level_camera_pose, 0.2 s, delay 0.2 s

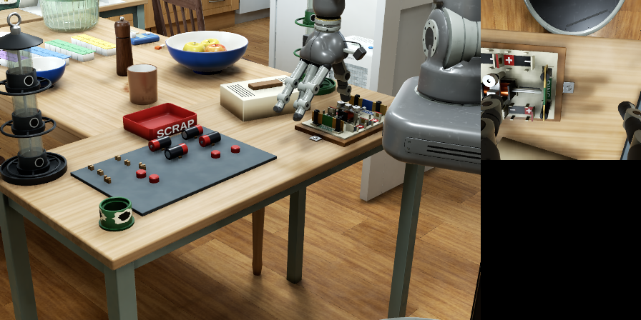R 198 551 1524, 0 100 0, -70 0 -71, 152, tips 0 -91 176, 30 124 157, 0 90 178, -30 124 157. Base. Camera 1403, 0 42 91, 100 -1 0
R550638631500600500430500429152t500500500i500500500m500500500r500500500 B500500500

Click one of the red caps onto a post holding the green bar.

R549635631500600500430500429135t500511499i500499501m500487500
